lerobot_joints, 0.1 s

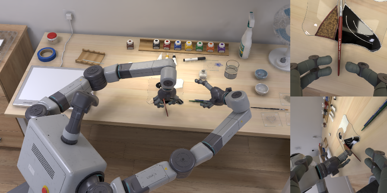R joints 120 18 -77 25 -39 90 -83, 858 -95 180, -4 88 -47, 2 -46 -89, 109, tips 0 -64 146, 12 62 147, -12 62 147. L joints 120 12 -75 59 -105 105 13, 759 46 39, 7 13 -99, 87 -50 0, 24, tips 0 21 130, 12 -20 130, -12 -20 130. Torso joints 26. Camera -71 -858 1422, 42 54 -73, 78 -62 -2
{"right_j1.pos": 119.5, "right_j2.pos": 18.5, "right_j3.pos": -77.3, "right_j4.pos": 24.6, "right_j5.pos": -39.4, "right_j6.pos": 90.0, "right_j7.pos": -82.9, "right_grip.pos": 87, "right_thumb_x.pos": 0.0, "right_thumb_y.pos": -63.8, "right_thumb_z.pos": 145.8, "right_index_x.pos": 11.5, "right_index_y.pos": 62.5, "right_index_z.pos": 146.5, "right_middle_x.pos": -11.5, "right_middle_y.pos": 62.5, "right_middle_z.pos": 146.5, "left_j1.pos": 119.6, "left_j2.pos": 12.4, "left_j3.pos": -75.3, "left_j4.pos": 58.6, "left_j5.pos": -105.3, "left_j6.pos": 105.3, "left_j7.pos": 13.4, "left_grip.pos": 19, "left_thumb_x.pos": 0.0, "left_thumb_y.pos": 20.9, "left_thumb_z.pos": 129.6, "left_index_x.pos": 11.5, "left_index_y.pos": -19.8, "left_index_z.pos": 130.2, "left_middle_x.pos": -11.5, "left_middle_y.pos": -19.8, "left_middle_z.pos": 130.2, "t1.pos": 25.9}

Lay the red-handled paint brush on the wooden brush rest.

{"right_j1.pos": 119.5, "right_j2.pos": 18.5, "right_j3.pos": -77.3, "right_j4.pos": 24.6, "right_j5.pos": -39.4, "right_j6.pos": 90.0, "right_j7.pos": -82.9, "right_grip.pos": 87, "right_thumb_x.pos": 0.0, "right_thumb_y.pos": -64.0, "right_thumb_z.pos": 145.7, "right_index_x.pos": 11.5, "right_index_y.pos": 62.7, "right_index_z.pos": 146.5, "right_middle_x.pos": -11.5, "right_middle_y.pos": 62.7, "right_middle_z.pos": 146.5, "left_j1.pos": 119.1, "left_j2.pos": 12.5, "left_j3.pos": -75.5, "left_j4.pos": 58.9, "left_j5.pos": -105.5, "left_j6.pos": 104.9, "left_j7.pos": 13.6, "left_grip.pos": 19, "left_thumb_x.pos": 0.0, "left_thumb_y.pos": 21.1, "left_thumb_z.pos": 128.8, "left_index_x.pos": 11.5, "left_index_y.pos": -20.0, "left_index_z.pos": 130.3, "left_middle_x.pos": -11.5, "left_middle_y.pos": -20.0, "left_middle_z.pos": 130.3, "t1.pos": 25.9}
